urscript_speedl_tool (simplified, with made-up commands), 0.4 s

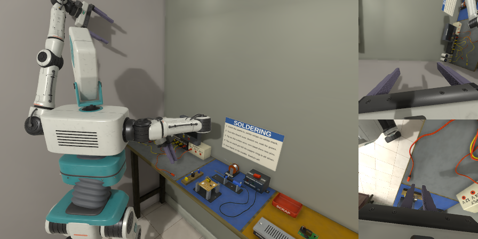R -10 635 992, 41 89 -21, 51 -4 86, 24. L -420 -100 1192, 67 45 60, -12 85 -51, 128. Base. Camera 1516, 1 34 94, 100 -4 0

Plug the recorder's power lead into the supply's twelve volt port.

right: speedl(in_tool([0.003, -0.094, 0.069, 0.27, 0.00, 0.42]), a=5)
right: rq_move(208)
left: speedl(in_tool([0.000, 0.000, 0.000, 0.00, 0.00, 0.00]), a=5)
left: rq_move(0)
set_base([0.000, 0.000, 0.000])
